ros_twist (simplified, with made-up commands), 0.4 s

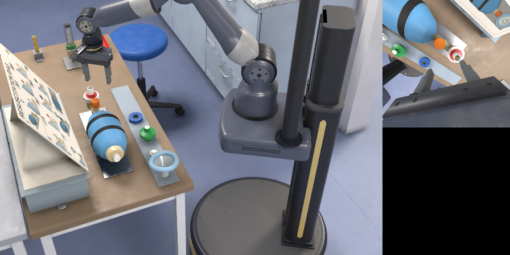R 606 46 178, -1 0 -100, 100 -9 -1, 68. Base. Camera 36 1440 1214, 13 -75 -65, -99 -17 -1

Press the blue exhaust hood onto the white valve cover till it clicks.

twist: {linear: {x: -0.171, y: -0.009, z: -0.143}, angular: {x: 0.00, y: -0.01, z: 0.13}}
gripper: {position: 0.068}
cmd_vel: {linear: {x: 0.000, y: 0.000}, angular: {z: 0.000}}
